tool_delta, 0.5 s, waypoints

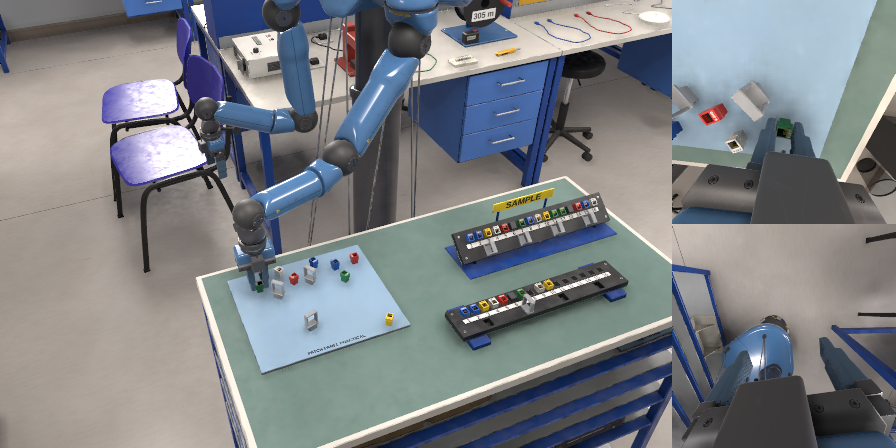R -438 1155 1779, 0 100 0, -52 0 86, 94. L -229 1112 1161, 1 100 0, -94 1 -33, 23. Base. Camera 1148, -2 62 78, 100 3 0

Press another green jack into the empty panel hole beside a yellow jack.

L500500493500500500477 B500500500
